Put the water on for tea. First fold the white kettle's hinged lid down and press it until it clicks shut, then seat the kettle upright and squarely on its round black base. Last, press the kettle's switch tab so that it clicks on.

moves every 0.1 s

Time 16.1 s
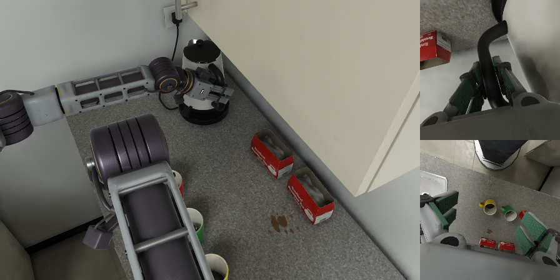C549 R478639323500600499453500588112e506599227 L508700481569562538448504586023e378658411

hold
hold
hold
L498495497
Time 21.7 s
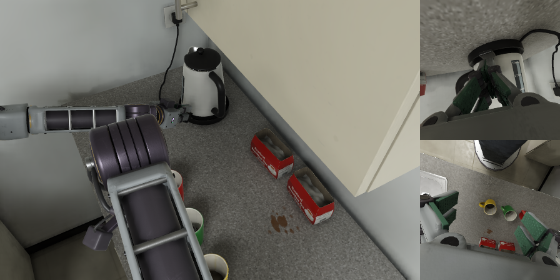C549 R478639323500600499453500588112e506600228 L478721481550556566420500560000e356663410

L500508498
L499508498
L499505499
hold
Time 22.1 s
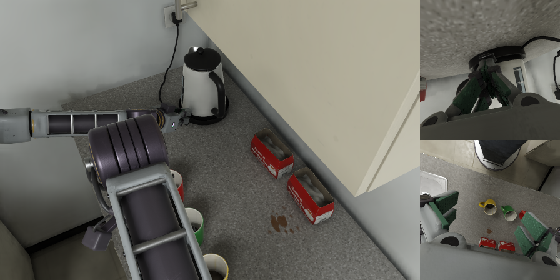C549 R477639322500600499453500588112e506600228 L477724481550556567420500560000e357665409

hold
L496489493500500500540
L491478487500500500540
L485467481500500500540
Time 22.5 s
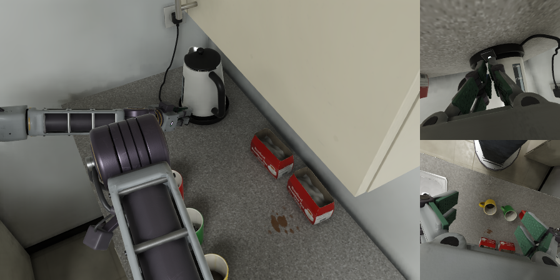C549 R478639323500600499453500588112e506600228 L476721479550556567420500560015e354662410

L481462475500500500540
L479459472500500500540
L480462472500500500540
L484470477500500500540
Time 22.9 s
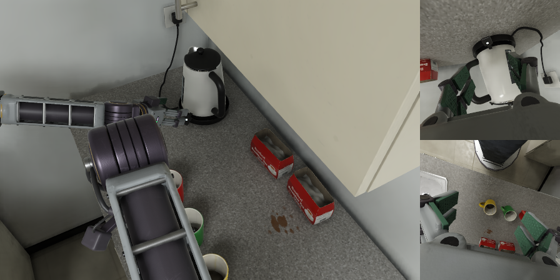C549 R477639322500600499453500588112e506600228 L468705468550555567420500560085e342649411

L488479483499500500527
L494488491
L498494497
hold
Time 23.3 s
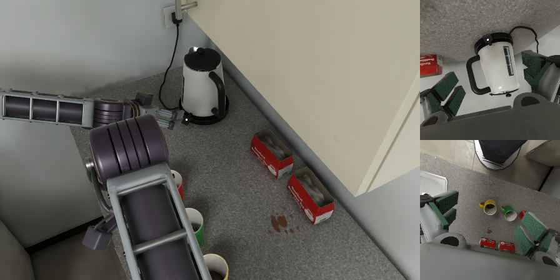C549 R478639322500600499453500588112e506600228 L465700464550556566420500560112e339644411

hold
hold
hold
hold
